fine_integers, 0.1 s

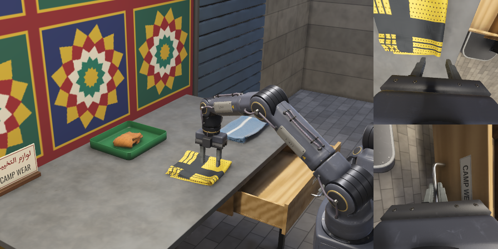R 287 -372 672, 54 42 -73, 80 1 60, 10. L 612 39 897, 0 0 -100, -99 -11 0, 52. Base. Camera -173 1402 1714, 50 -77 -39, -83 -55 1
28743,-37195,67155,18219,21185,10782,977,61170,3903,89747,-23342,20999,24,5172,0,0,0

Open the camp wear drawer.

23875,-37363,67296,18606,21372,10640,22,61142,3894,89754,-23332,20994,17,5172,9,-1,2
